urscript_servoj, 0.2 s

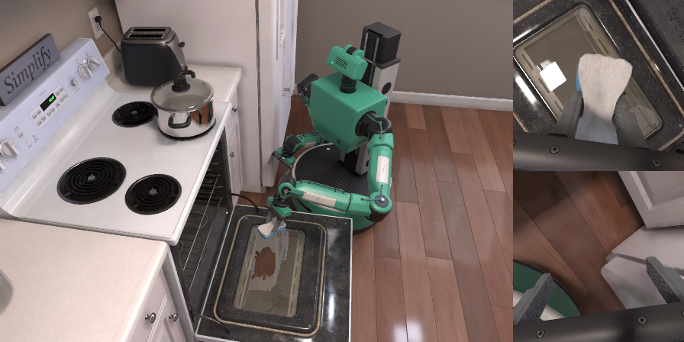R joints -22 -1 -23 138 -30 -103 -13, 323 -191 342, 30 -26 -92, 33 -87 35, 110. L joints 74 45 -68 95 63 -87 -133, 702 272 561, 38 1 -93, 3 -100 0, 37. Torso joints 199. Camera 1341 1152 1898, -40 -61 -68, -82 56 -3
servoj([-0.3867, -0.0095, -0.4033, 2.4100, -0.5254, -1.8000, -0.2283]) # right
rq_move(0) # right
servoj([1.2934, 0.7815, -1.1811, 1.6522, 1.0973, -1.5138, -2.3220]) # left
rq_move(170) # left
set_torso([0.199])

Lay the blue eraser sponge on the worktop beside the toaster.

servoj([1.2935, 0.7803, -1.1810, 1.6494, 1.0992, -1.5139, -2.3228]) # left
rq_move(174) # left
